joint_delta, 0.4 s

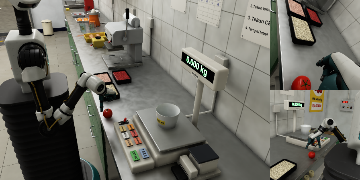R joints -1 15 140 43 -100 -23, 351 -168 97, 4 4 -100, 64 76 5, 70, tips 15 -12 123, 15 102 125, 6 44 75, -10 40 66, -22 39 60. Torso joints 390. Camera 154 -1272 819, 28 82 -49, 95 -32 0

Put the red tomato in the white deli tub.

R469463447460547429483t500512502i500490501m500500500r500501501l500500500
